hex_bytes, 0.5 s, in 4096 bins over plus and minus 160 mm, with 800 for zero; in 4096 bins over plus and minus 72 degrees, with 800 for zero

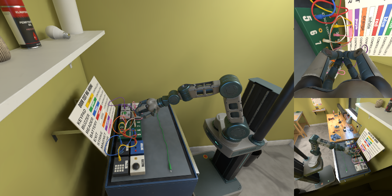R -68 574 694, -85 51 11, -27 -61 75, 6, tips 0 -12 156, 12 0 157, 0 13 156, -13 0 157. Base. Camera 1676, -1 55 83, 100 1 0

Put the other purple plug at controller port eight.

7076D18F1800800800FFF800800800800800800800800800800800800800800800
